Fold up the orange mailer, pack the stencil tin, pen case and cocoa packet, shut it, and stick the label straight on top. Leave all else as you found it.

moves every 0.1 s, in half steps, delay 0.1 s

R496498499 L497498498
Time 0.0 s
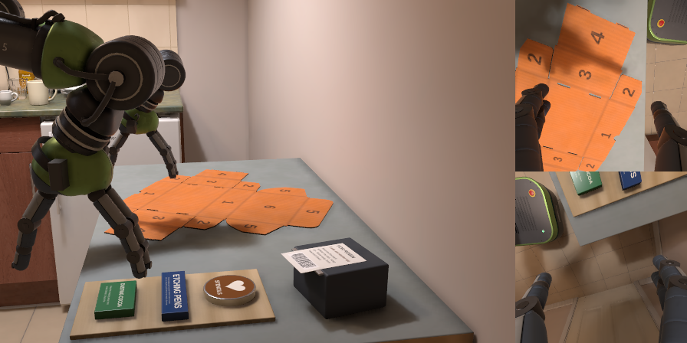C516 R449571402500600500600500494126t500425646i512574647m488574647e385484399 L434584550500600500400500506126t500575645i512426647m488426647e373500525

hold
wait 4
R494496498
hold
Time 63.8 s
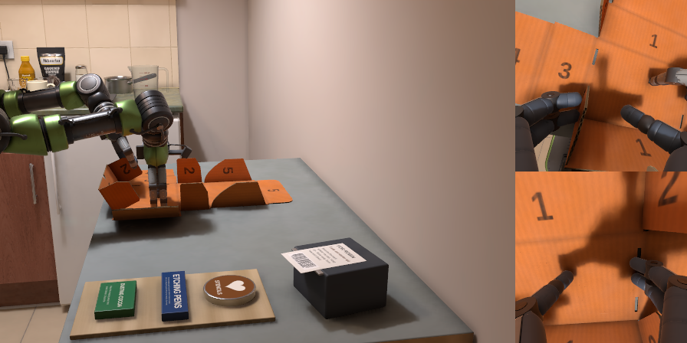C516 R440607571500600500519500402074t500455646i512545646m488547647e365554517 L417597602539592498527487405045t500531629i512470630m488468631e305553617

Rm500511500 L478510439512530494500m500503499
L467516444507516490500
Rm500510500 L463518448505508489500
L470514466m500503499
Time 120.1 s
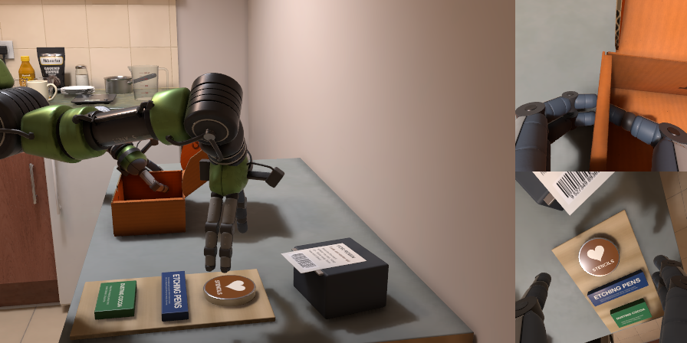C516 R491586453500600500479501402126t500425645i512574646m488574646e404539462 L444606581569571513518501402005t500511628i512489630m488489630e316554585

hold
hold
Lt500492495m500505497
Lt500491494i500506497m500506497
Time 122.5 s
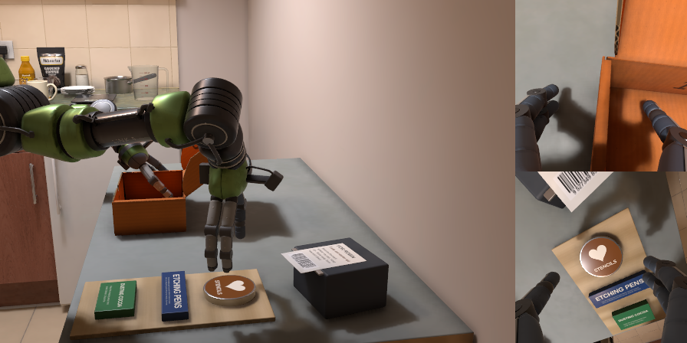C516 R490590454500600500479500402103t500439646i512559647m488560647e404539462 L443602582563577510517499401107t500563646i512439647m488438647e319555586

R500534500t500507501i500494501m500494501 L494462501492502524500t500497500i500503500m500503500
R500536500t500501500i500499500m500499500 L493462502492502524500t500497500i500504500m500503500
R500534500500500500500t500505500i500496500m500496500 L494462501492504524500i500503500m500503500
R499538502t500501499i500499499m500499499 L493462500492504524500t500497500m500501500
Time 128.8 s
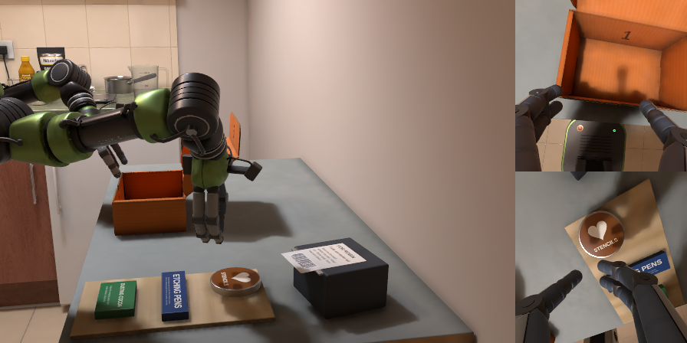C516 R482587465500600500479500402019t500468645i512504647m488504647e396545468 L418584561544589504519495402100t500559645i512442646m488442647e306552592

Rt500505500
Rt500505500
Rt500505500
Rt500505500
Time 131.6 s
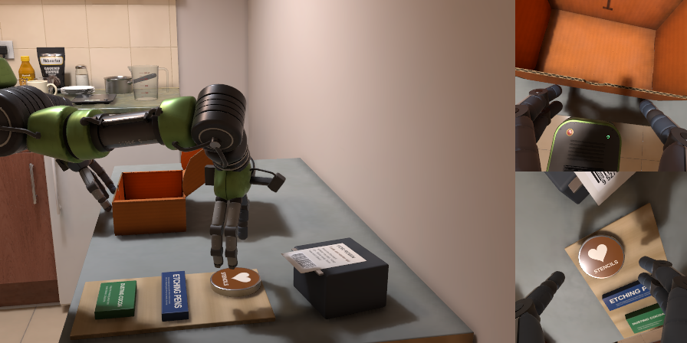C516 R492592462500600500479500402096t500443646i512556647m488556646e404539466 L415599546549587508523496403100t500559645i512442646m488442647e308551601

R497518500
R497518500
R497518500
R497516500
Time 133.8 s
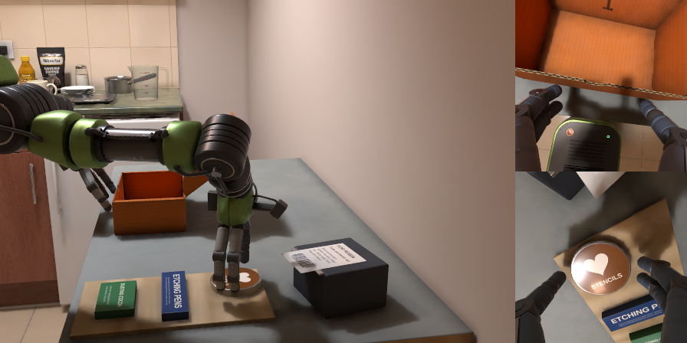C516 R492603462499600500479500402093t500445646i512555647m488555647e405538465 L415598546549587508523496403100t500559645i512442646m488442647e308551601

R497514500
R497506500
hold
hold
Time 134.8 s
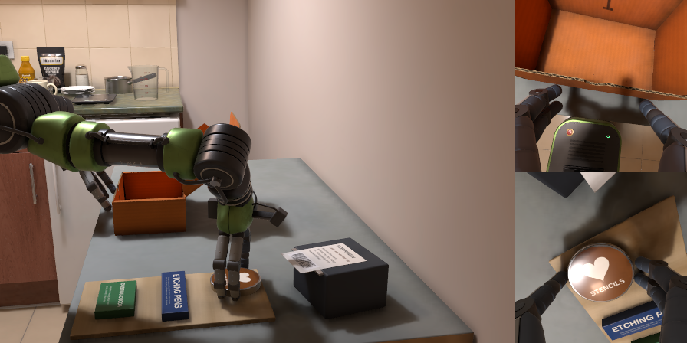C516 R492605462500600500479500402082t500450646i512549647m488549647e406538465 L415598546549587508523496403100t500559645i512442646m488442647e308551601

Rt500499500i500496500m500495500
Ri500495500m500500499
Rm500501500
Ri500495500
Rt500501500i500499500m500498501
Rt500506500i500496500m500494500
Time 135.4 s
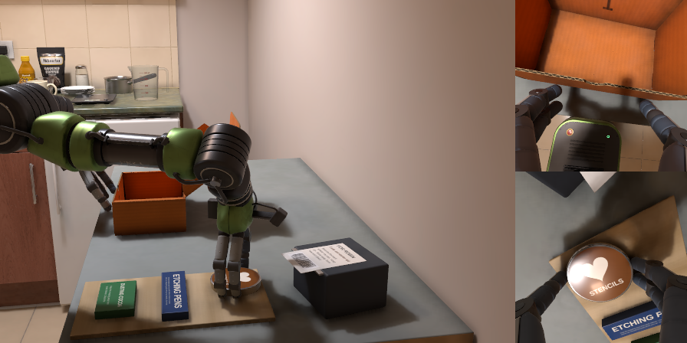C516 R492605462500600500479500402082t500448646i512545647m488549647e406538465 L415598546549587508523496403100t500559645i512442646m488442647e308551601

Rt500511500i500494500m500490500
Rt500512500i500492500m500491500
Rt500512499i500490499m500490499
R497490500
R497480500
R499460502
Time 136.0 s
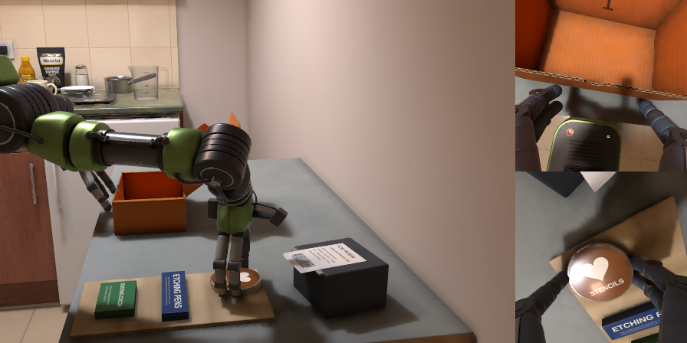C516 R492605462500600500479500402077t500450645i512544647m488545646e405538465 L415598546549587508523496403100t500559645i512442646m488442647e308551601

R496442505
R485418524
R467406545
R438420568
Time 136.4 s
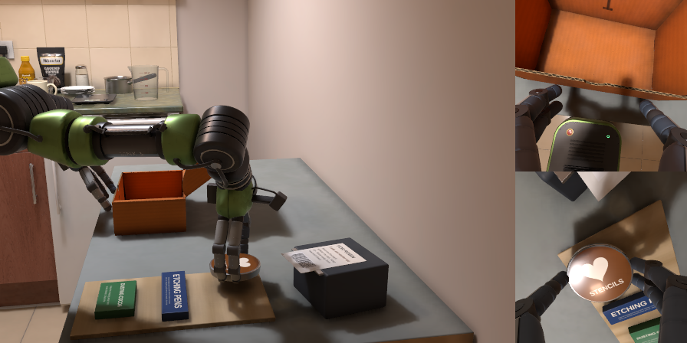C516 R491595464500600500479500402077t500450645i512544647m488545646e403540467 L415599546549587508523496403100t500559645i512442646m488442647e308551601

R411446581500500497500
R393468588500502497500
R388476589
R388478589501502498500
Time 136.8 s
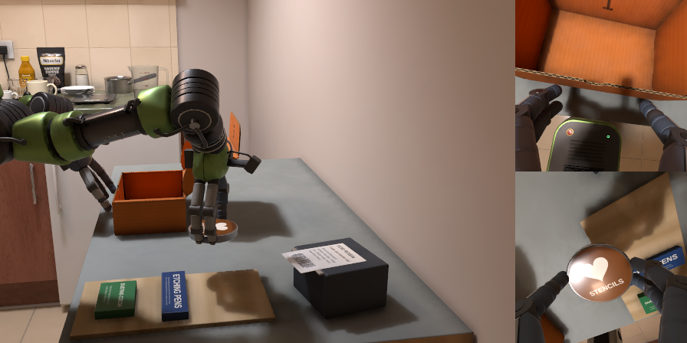C516 R478586477501600499479500402077t500450645i512544647m488545646e387549473 L415598546549587508523496403100t500559645i512442646m488442647e308551601

R388480589502502497500
R388480589
R388480589502502497500
R393480593
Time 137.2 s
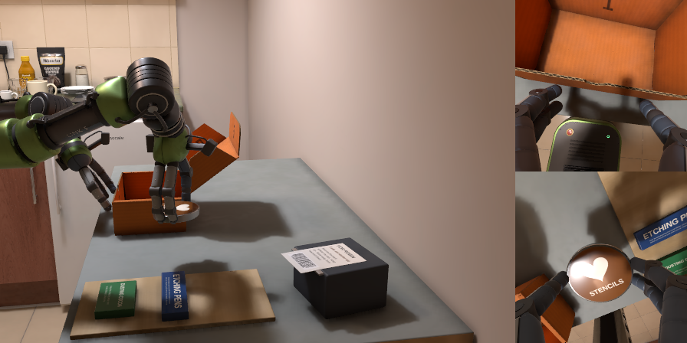C516 R459583492503600500478500402077t500450645i512544647m488545646e369554478 L415598546549587508523496403100t500559645i512442646m488442647e308551601

R401484598501500498500
R429488611501500498500
R455494626
R475496636
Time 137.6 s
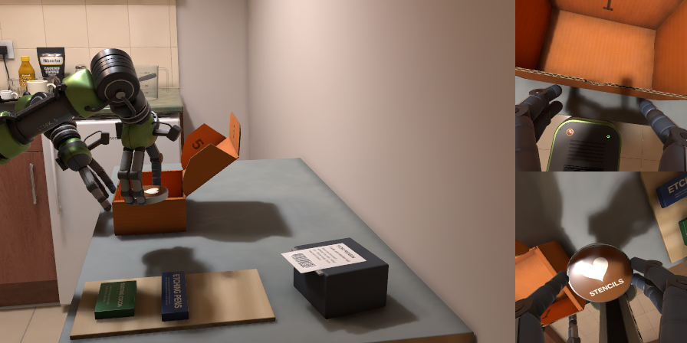C516 R445580509505600500477501403077t500450645i512544647m488545646e359556480 L415598546549587508523496403100t500559645i512442646m488442647e309551601

R483498641
R485498643
R485500643
R484512640
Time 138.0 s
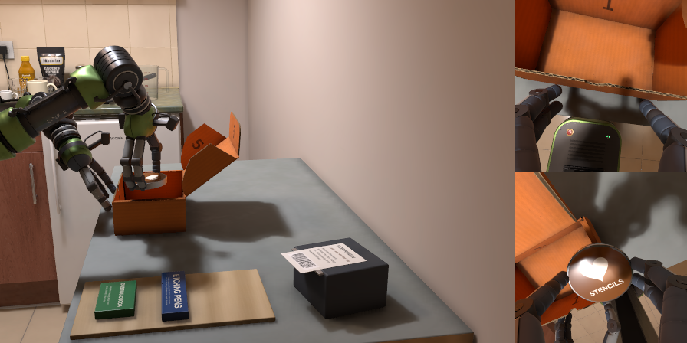C516 R442580532505600500477501403077t500450645i512544647m488545646e363555483 L415599546549587508523496403100t500559645i512442646m488442647e309551601

R484522630
R487522592
hold
hold
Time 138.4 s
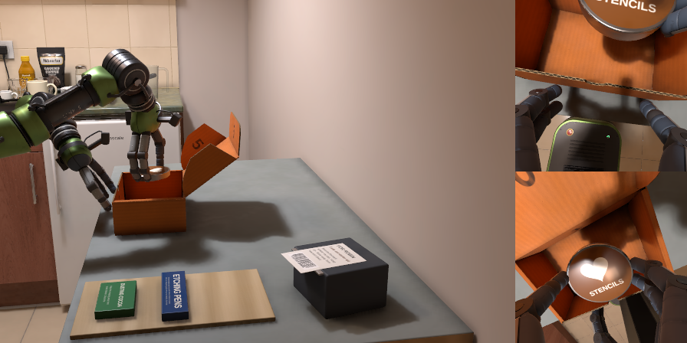C516 R440584552504600500477501403077t500450645i512544647m488545646e366554488 L415598546549587508523496403100t500559645i512442646m488442647e309551601

hold
R500498500
hold
R500514500
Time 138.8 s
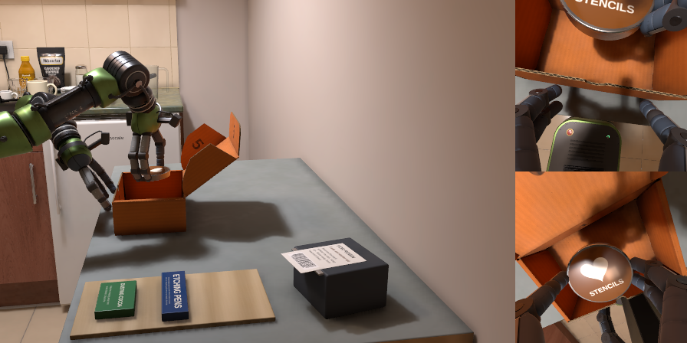C516 R440584553505600500477501403077t500450645i512544647m488545646e366554488 L415598546549587508523496403100t500559645i512442646m488442647e308551601

R500544500499500504500
R498574499500500507500
R498588499499500509500
R498584499500500507500
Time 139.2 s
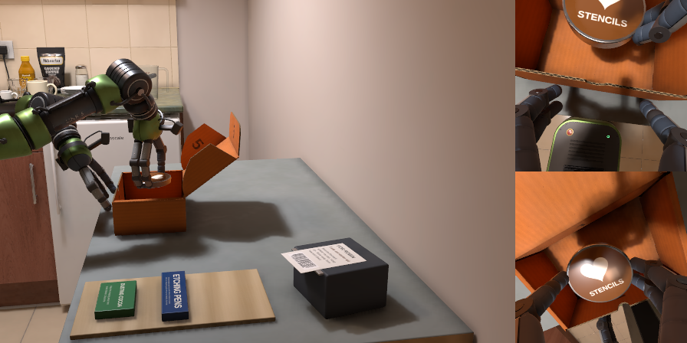C516 R440592553502600500477500403077t500450645i512544647m488545646e366554488 L415598546549587508523496403100t500559645i512442646m488442647e308551601

R498570499
R498554499
R498538499
R498526499
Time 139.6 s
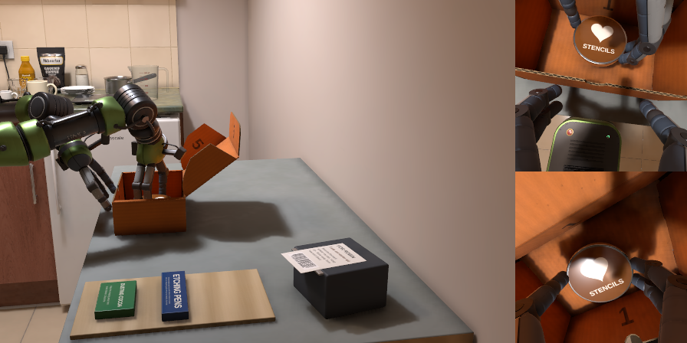C516 R440603553499600500477499403077t500450645i512544647m488545646e365555487 L415598546549587508523496403100t500559645i512442646m488442647e308551601

R498514499
R498508499t500506500i500495500m500495500
Rt500499500i500500501m500500501
Rt500499500i500502500m500502500
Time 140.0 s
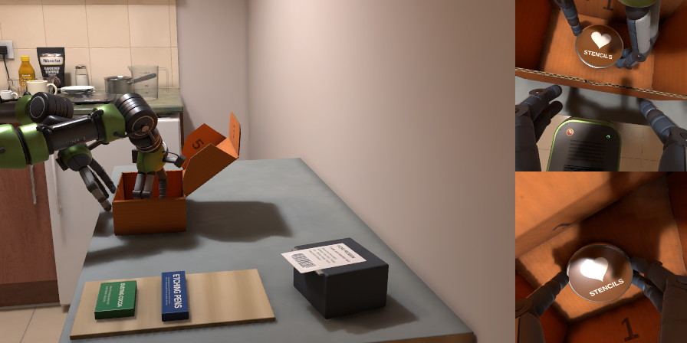C516 R440606553500600500477500403078t500450645i512544647m488546646e365555487 L415598546549587508523496403100t500559645i512442646m488442647e308551601

Rt500497500i500503500m500503500
Rt500496500i500504499m500504499
Rt500492500i500509500m500508500
Rt500495500i500509500m500508500
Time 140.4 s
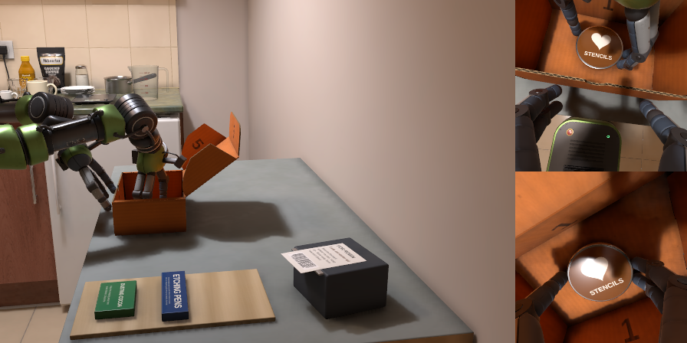C516 R440606553500600500477500403085t500446645i512548647m488549646e365555487 L415598546549587508523496403100t500559645i512442646m488442647e308551601

hold
hold
hold
R498492499
R498482499
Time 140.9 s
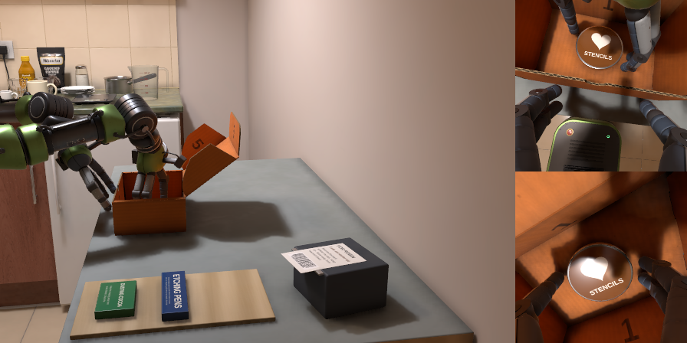C516 R440606553500600500477500403096t500442645i512556647m488556647e365555487 L415598546549587508523496403100t500559645i512442646m488442647e308551601

R498460499
R500434500
R499408494500502497500t500510500i500492500m500492500
R499384482501502491500t500513500i500489500m500488500
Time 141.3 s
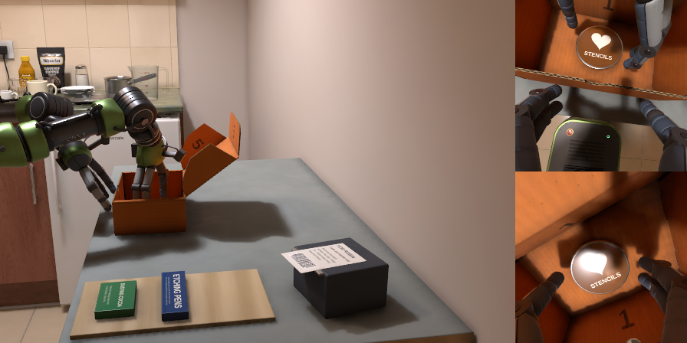C516 R440599553500600500477500403096t500443645i512556647m488556647e366554488 L415598546549587508523496403100t500559645i512442646m488442647e308551601

R499392450501514488500t500513500i500489500m500488500
R504426406500534493500t500513500i500488500m500488500
R507464372502552497500t500511500i500488500m500488500
R511486352503562500500t500505500i500490500m500495500
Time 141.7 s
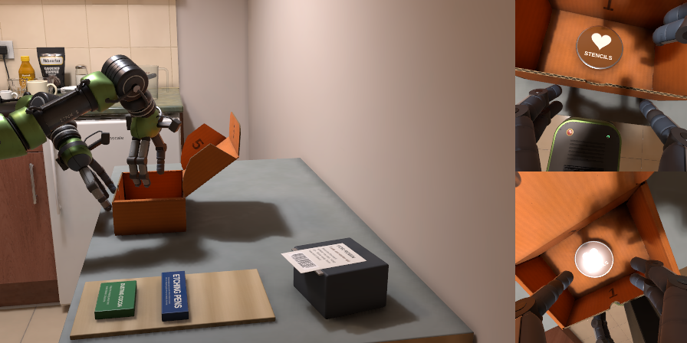C516 R441584544505600500467502406066t500458645i512542647m488542647e361555483 L415598546549587507523496403100t500559645i512442646m488442647e308551601

R513494346503564500500t500505500i500495500m500495500
R515494345502564501500t500502500i500499500m500498500
R517496344502562501500t500506499i500497499m500495499
R525498347502558501500t500501500i500498500m500499500
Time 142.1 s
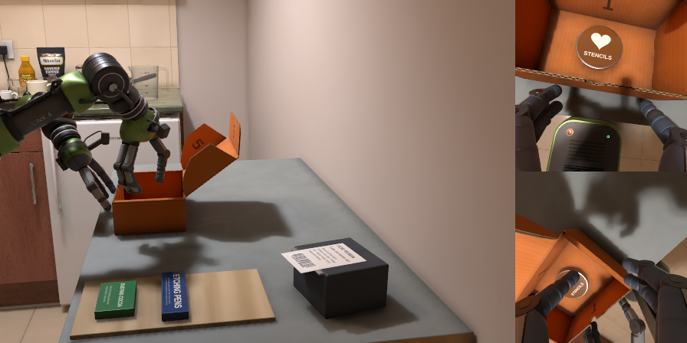C516 R443582518505600501435504424055t500464645i512536647m488536647e352556478 L415598546549587508523496403100t500559645i512442646m488442647e309551601

R535504350500552503500t500505499i500494499m500496499
R549506352499546502500t500499500i500500501m500500501
R556508355498542503500i500501500
R561508356498540503500t500497501
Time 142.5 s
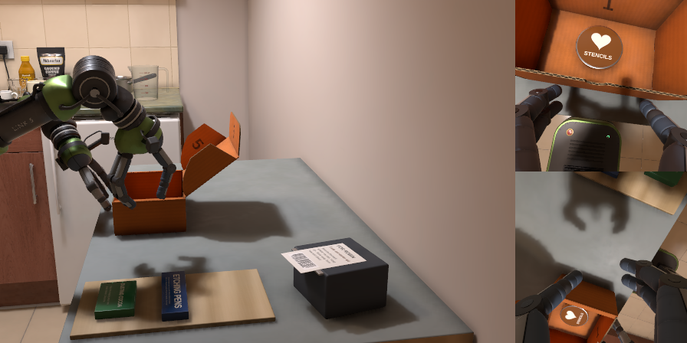C516 R450583494503600501416503446049t500467645i512532647m488534646e353556478 L415598546549587508523496403100t500559645i512442646m488442647e308551601

R562508354498538503500
R562508354498538503500
R562508354499538504500
R562508354499538504500
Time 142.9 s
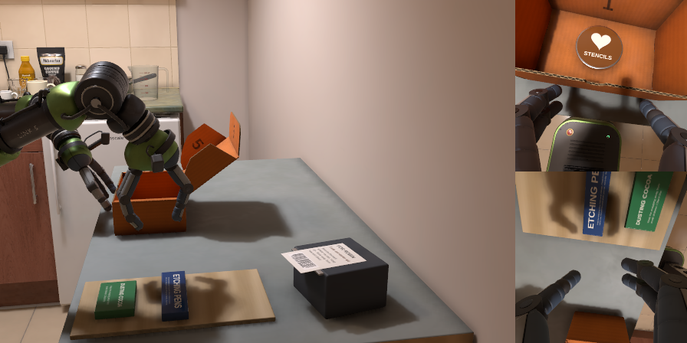C516 R460584470501600501406501466053t500464645i512534647m488534647e363555476 L415598546549587508523496403100t500559645i512442646m488442647e308551601

R550506381498530503500
R531502424497520500500
R512500467
hold
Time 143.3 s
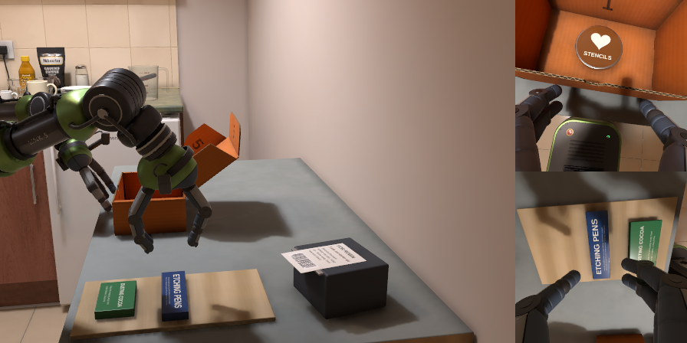C516 R467585452499600501402499482053t500464646i512534646m488534647e371554472 L415599546549587508523496403100t500559645i512442646m488442647e308551601

hold
hold
R500524500
R498548499
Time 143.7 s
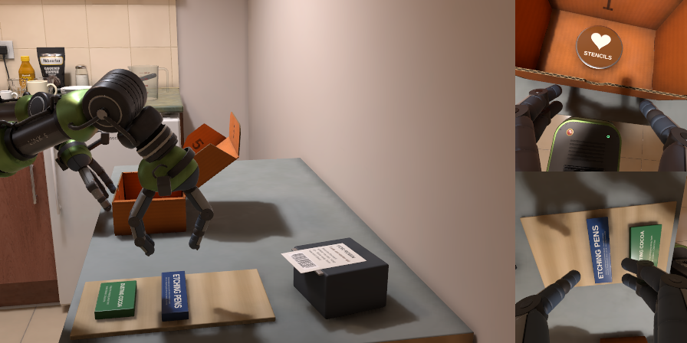C516 R468585451500600500402500483053t500464646i512534646m488534647e371554472 L415598546549587508523496403100t500559645i512442646m488442647e308551601

R498566499
R500570497
R498566499
R497560500
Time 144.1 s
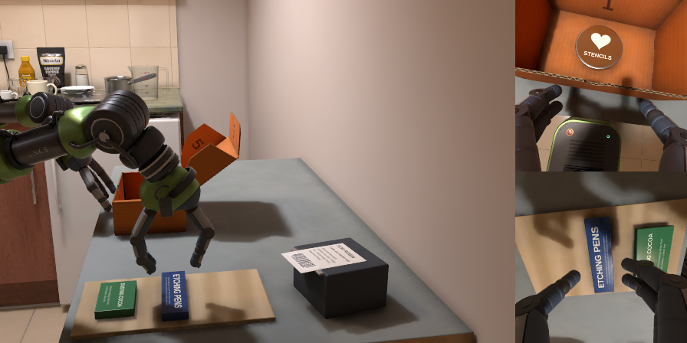C516 R468596451499600500402499483053t500464646i512534646m488534647e369554473 L415598546549587508523496403100t500559645i512442646m488442647e308551601

R497546500
R497534500
R500522500
R497514500t500504500i500496500m500495499
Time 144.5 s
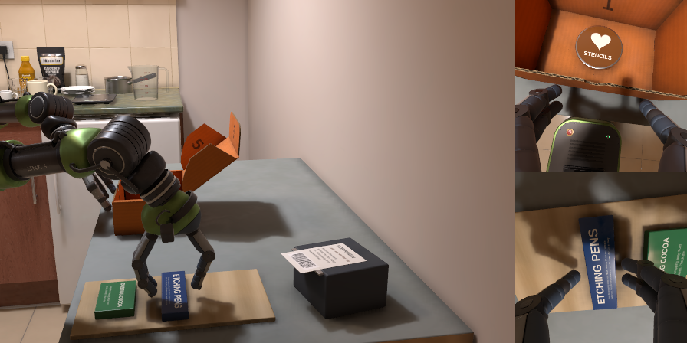C516 R468604451499600500402499483053t500464646i512534646m488534647e368554473 L415598546549587508523496403100t500559645i512442646m488442647e308551601

R499506502t500505500i500495500m500494499
Rt500505500
Rt500505500i500495500m500495500
R498500499t500505500i500495500m500496500
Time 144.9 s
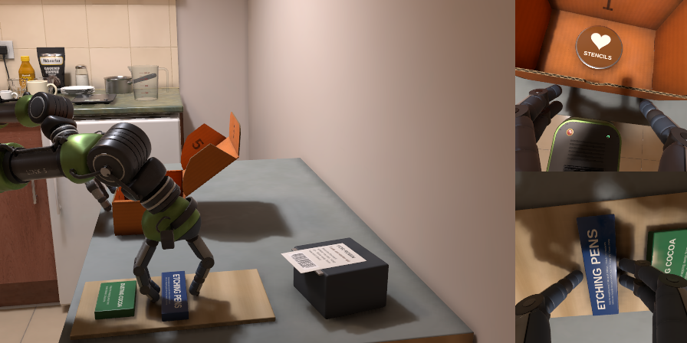C516 R468605451500600500402500483043t500469646i512530647m488529646e368554473 L415598546549587508523496403100t500559645i512442646m488442647e308551601

Rt500505500i500495500m500496500
Rt500505500i500495500m500501500
Rt500502500i500499500m500499500
Rt500506498i500496499m500495499
Rt500510497i500492498m500492499
R497498500t500511496i500491497m500492498
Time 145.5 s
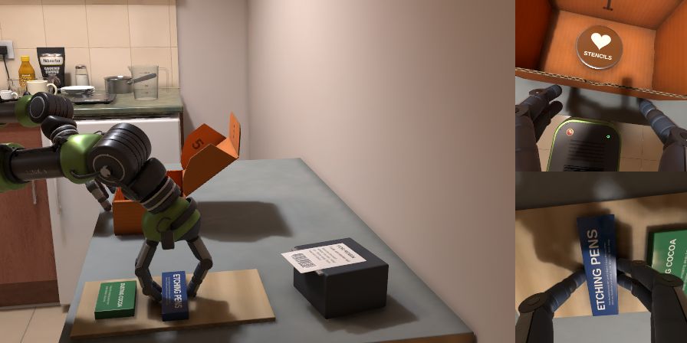C516 R468605451500600500402500483036t500473646i512527647m488527646e368554473 L415598546549587508523496403100t500559645i512442646m488442647e308551601

R497490500t500511497i500490498m500491498
R497480500
R499460502i500490498
R498440506
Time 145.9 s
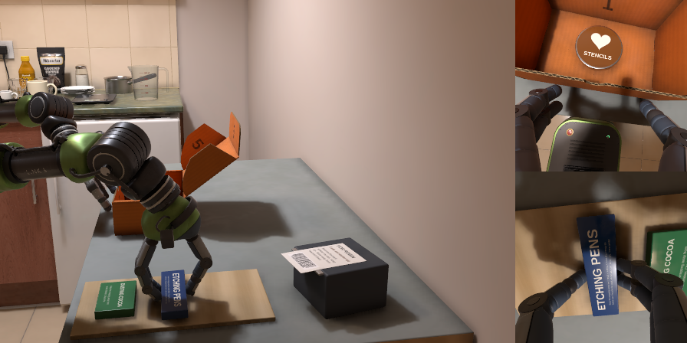C516 R468604451499600500402499483035t500474645i512526647m488526646e368554473 L415598546549587508523496403100t500559645i512442646m488442647e308551601

R490418530500498500500
R480404557500492500500
R463420592501478498500
R448444615500462497500
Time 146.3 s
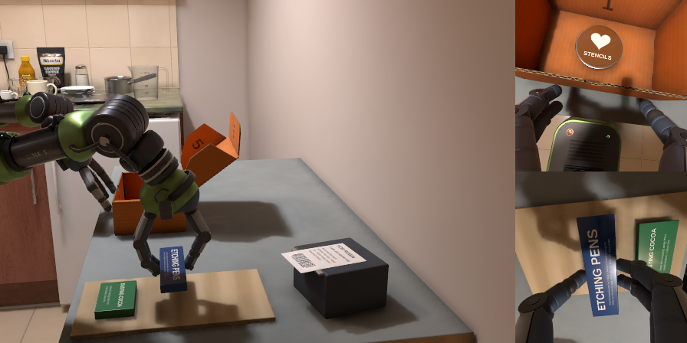C516 R466591456500600500402500480035t500474645i512526647m488526646e367555475 L415599546549587508523496403100t500559645i512442646m488442647e308551601

R437466630500450497500
R435472636500446497500
R435476636500444497500
R435478636501444496500
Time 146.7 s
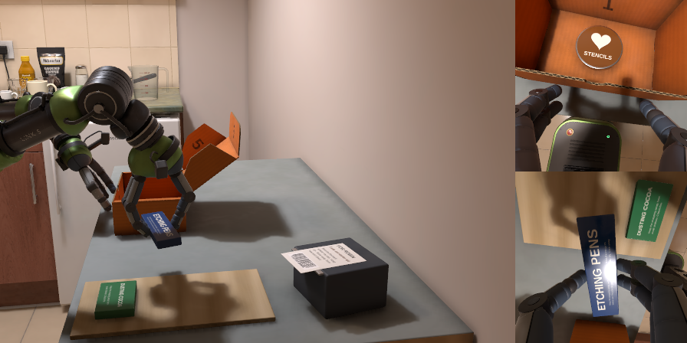C516 R457584477502600499411501455035t500474645i512526647m488526646e357556478 L415598546549587508523496403100t500559645i512442646m488442647e308551601

R434478638501444496500
R436478639502446497500
R449484641501460498500
R464490644503476500500
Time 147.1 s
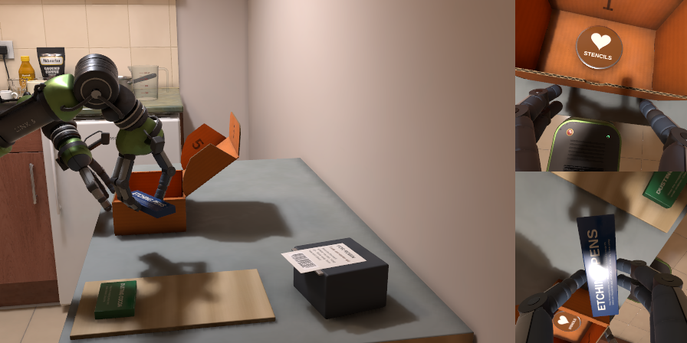C516 R447581500505600499429503430035t500474645i512526647m488526646e351556478 L415598546549587508523496403100t500559645i512442646m488442647e309551601

R476496648
R482498653
R484500654
R485500653
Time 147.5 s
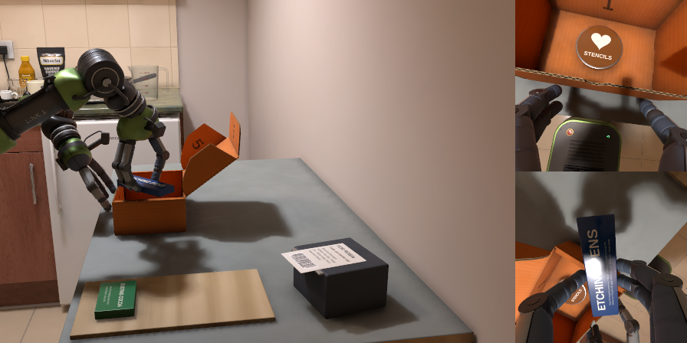C516 R443580525504600500434503425035t500474645i512526647m488526646e356556480 L415598546549587508523496403100t500559645i512442646m488442647e309551601

R483512649
R484522637
R488522598
R491512553
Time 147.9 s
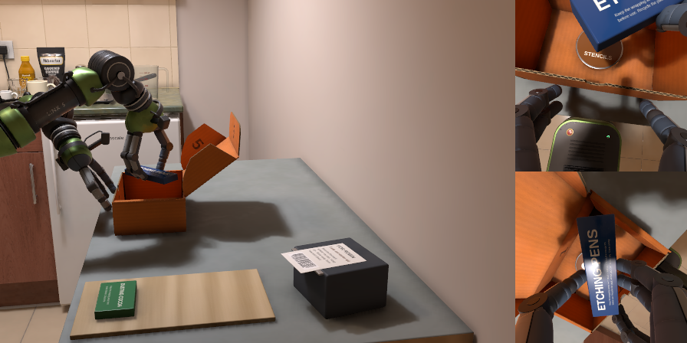C516 R441583549504600500434503425035t500474645i512526647m488526646e362555486 L415599546549587508523496403100t500559645i512442646m488442647e309551601

hold
hold
hold
hold
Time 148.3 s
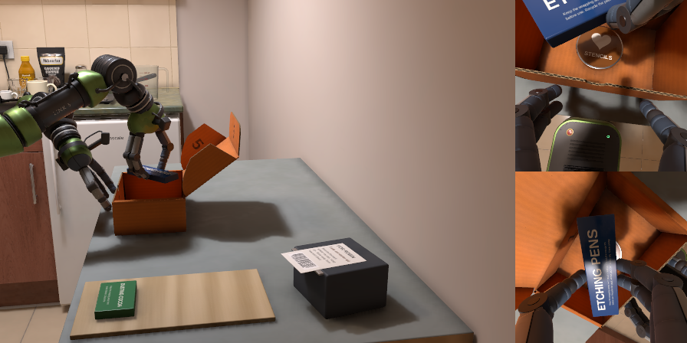C516 R440584553504600501434503425035t500474645i512526647m488526646e362555487 L415598546549587508523496403100t500559645i512442646m488442647e308551601

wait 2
R500498497
hold
R500500497
hold
